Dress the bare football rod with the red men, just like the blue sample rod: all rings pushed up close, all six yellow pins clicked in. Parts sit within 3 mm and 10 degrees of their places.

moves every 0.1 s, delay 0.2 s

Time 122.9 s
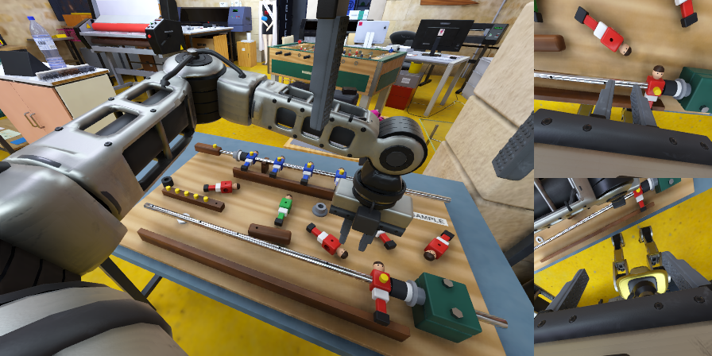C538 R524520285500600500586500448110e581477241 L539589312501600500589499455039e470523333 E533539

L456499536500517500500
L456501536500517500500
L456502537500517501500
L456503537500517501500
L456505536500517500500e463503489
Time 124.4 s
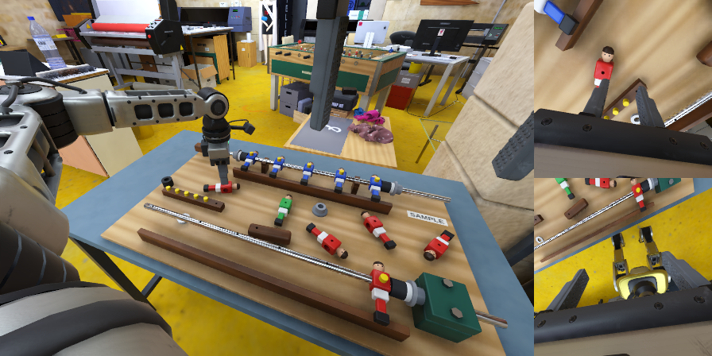C538 R524520285500600500586500448110e581477241 L465598370500600500516499401041e413532321 E533539

L495511505501501501500
hold
hold
hold
L500509500
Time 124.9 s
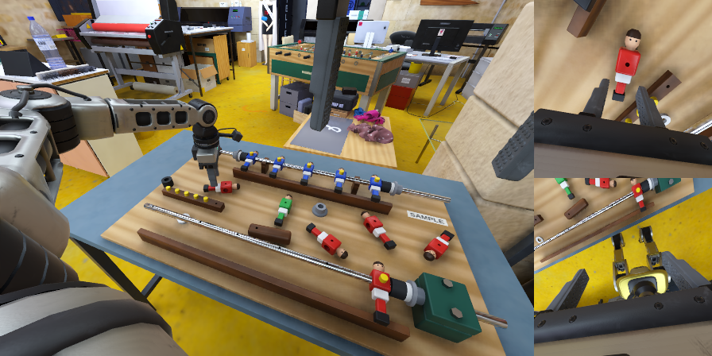C538 R524520285500600500586500448110e581477241 L457606376500600500511500401041e413533322 E533539

L500517500
L500519500
L500517500
L500513500
L500508500
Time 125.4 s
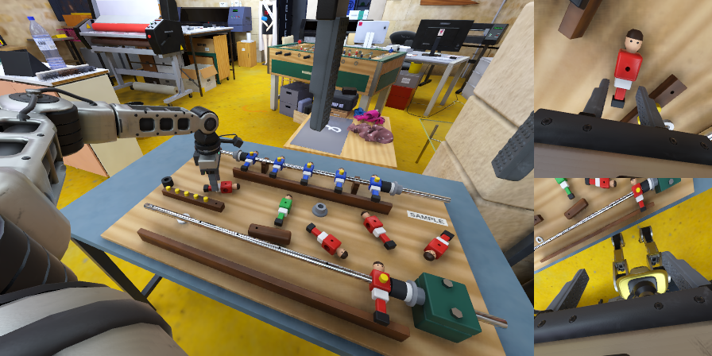C538 R524520285500600500586500448110e581477241 L457612376500600500512500401041e414535322 E533539

L500505500
L500503500
hold
hold
L500500500500500500460
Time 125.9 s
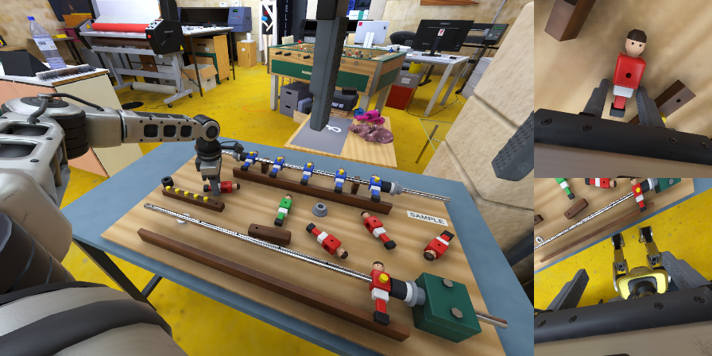C538 R524520285500600500586500448110e581477241 L457616376500600500512500401041e415536323 E533539

hold
hold
hold
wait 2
L499492499
L496482498500498500500
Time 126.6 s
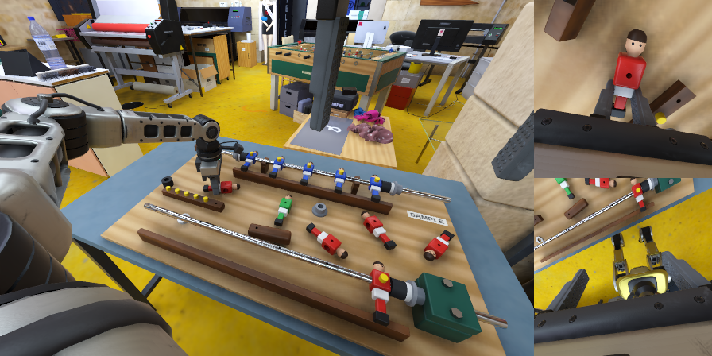C538 R524520285500600500586500448110e581477241 L457616376500600500512500401025e415537323 E533539

L486473492500492500500
L475469485500485500500
L465471479499479501500
L459476476499474501500
L457482475499471501500
